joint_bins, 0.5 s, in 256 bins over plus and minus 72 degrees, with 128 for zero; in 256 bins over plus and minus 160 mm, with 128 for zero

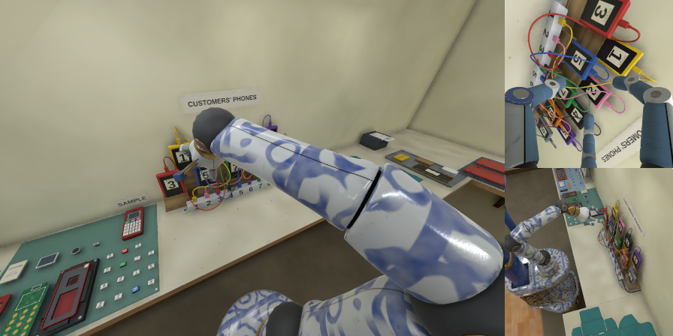R joints -38 -24 -16 110 -32 48 34, 472 46 249, 77 -2 -64, 64 -2 77, 75, tips 0 -45 147, 40 23 146, -39 23 146. Torso joints 294. Base. Head -26 35. Camera 19 112 516, 74 -36 -57, -44 -90 0

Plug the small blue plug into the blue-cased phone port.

127 116 136 130 126 140 132 133 128 128 128 128 128 128 128 128 128 128 128 128 128 128 128
